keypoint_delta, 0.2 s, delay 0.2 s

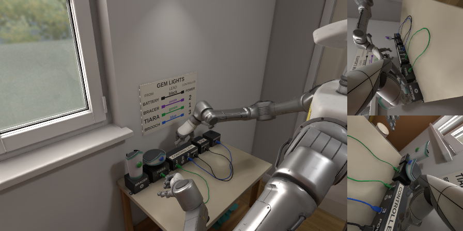R 53 651 1051, -6 94 33, -87 12 -48, 31, tips 14 17 125, 17 82 125, 6 47 80, -11 43 71. L -46 657 704, -70 61 35, -45 0 -89, 16, tips 15 -28 134, 16 -74 135, 7 -47 80, -11 -43 71. Base. Camera 777, 0 41 91, 100 1 0

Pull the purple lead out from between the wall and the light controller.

R459504540494505487511504485t501502497i500499499m501500500r500501500 L500500500t501500500i500500500m500500500r500500500 B500500500
